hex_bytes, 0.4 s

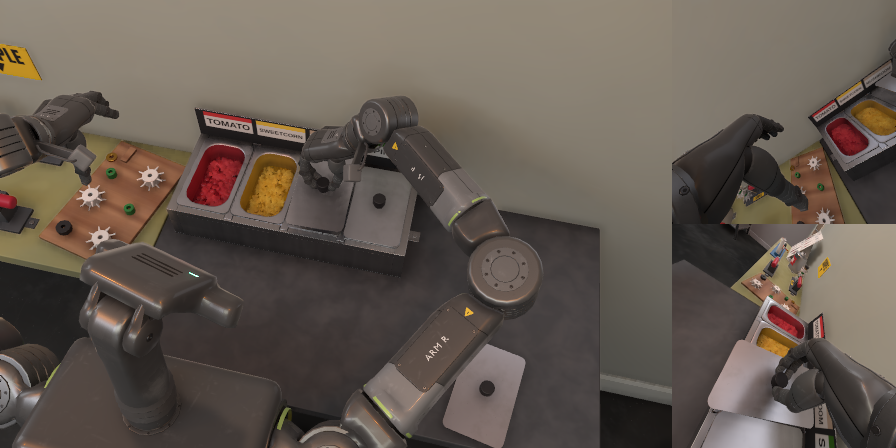R -17 913 688, 0 100 0, -92 0 39, 16, tips 15 32 124, 24 64 125, 6 62 125, -10 43 56, -22 41 51. L -374 765 649, 6 97 25, -22 26 -94, 96, tips 15 12 123, 21 -106 124, 4 -106 125, -13 -107 122, -28 -104 102. Base. Camera 1077, 0 84 55, 100 -1 0

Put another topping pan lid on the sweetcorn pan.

7F8C7B86B800800800FB58008008008008008008008008008008008008008008007F7801802800800800000800800800800800800800800800800800800800800800800800800
